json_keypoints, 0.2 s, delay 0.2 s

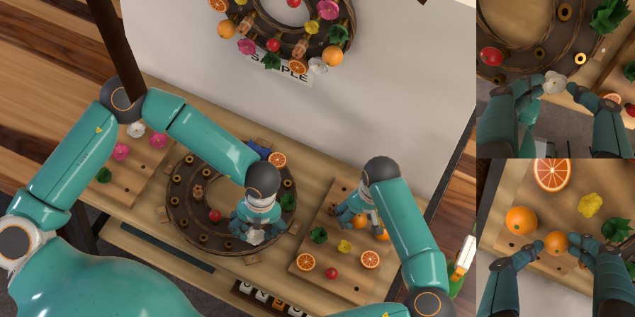R 541 -286 875, 8 7 -99, -65 76 0, 37, tips 0 -28 145, 12 26 147, -12 27 146. L 397 -106 882, 0 1 -100, 35 -94 -1, 34, tips 0 25 144, 12 -25 146, -12 -26 146. Base. Camera -286 -397 2428, 46 23 -86, 47 -88 2
{"right": {"points": [531.8, -294.1, 994.6, 559.6, -307.7, 875.2, 522.6, -264.3, 875.2], "thumb": [0.0, -27.5, 145.3], "index": [11.5, 26.2, 146.7], "middle": [-11.5, 27.0, 146.1]}, "left": {"points": [397.5, -106.8, 1002.2, 406.6, -131.3, 882.0, 387.7, -80.8, 882.4], "thumb": [0.0, 25.2, 144.4], "index": [11.5, -25.4, 146.1], "middle": [-11.5, -26.3, 146.0]}, "base": [0.0, 0.0, 0.000]}

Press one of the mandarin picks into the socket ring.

{"right": {"points": [532.1, -294.1, 992.2, 553.1, -300.3, 872.8, 528.9, -271.9, 872.9], "thumb": [0.0, -21.2, 143.8], "index": [11.5, 21.0, 145.7], "middle": [-11.5, 22.9, 145.6]}, "left": {"points": [394.5, -74.9, 1050.4, 402.4, -105.0, 930.2, 386.6, -43.5, 930.5], "thumb": [0.0, 31.2, 144.5], "index": [11.5, -30.1, 146.1], "middle": [-11.5, -29.2, 146.1]}}
